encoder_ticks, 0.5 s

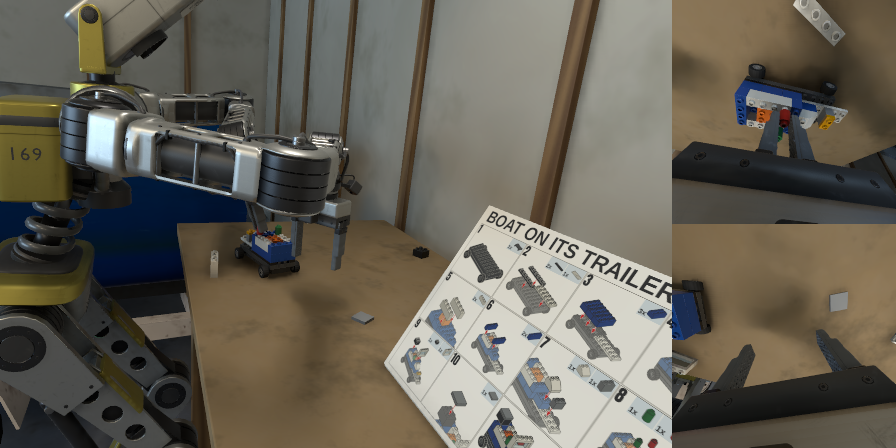R joints 84 42 -87 109 86 -91 33, 414 -149 102, 0 0 -100, 56 -83 0, 86. L joints 94 24 -99 128 71 -91 -60, 347 60 105, 32 8 -95, -26 97 0, 14. Torso joints 335. Base. Camera 118 -970 419, 36 89 -27, 93 -35 9
3008,2525,1063,3289,3029,1012,2422,86,3115,2319,918,3502,2860,1011,1363,14,335,0,0,2048

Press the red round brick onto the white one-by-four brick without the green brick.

3008,2524,1063,3287,3029,1012,2421,86,3104,2318,906,3498,2842,1018,1364,0,335,0,0,2048
